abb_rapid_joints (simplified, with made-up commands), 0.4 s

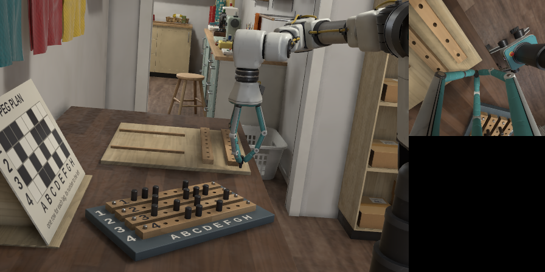R joints 76 66 -86 142 79 -89 -43, 381 -220 53, -5 0 -100, -49 87 3, 8, tips 0 -12 199, 9 5 199, -8 5 199. Torso joints 333. Base. Camera 471 1026 453, 1 -96 -27, -100 -3 9
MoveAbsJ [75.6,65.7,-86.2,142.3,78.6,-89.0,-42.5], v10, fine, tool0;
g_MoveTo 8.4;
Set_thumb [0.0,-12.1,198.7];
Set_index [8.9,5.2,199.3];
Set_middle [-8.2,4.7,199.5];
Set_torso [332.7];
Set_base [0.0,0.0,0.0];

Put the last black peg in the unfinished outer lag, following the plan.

MoveAbsJ [82.0,54.4,-83.3,141.3,86.2,-94.0,-26.1], v200, fine, tool0;
g_MoveTo 0.0;
Set_thumb [0.0,-6.4,196.8];
Set_index [0.7,0.7,196.4];
Set_middle [1.0,0.2,195.7];
Set_base [0.0,-0.1,0.0];
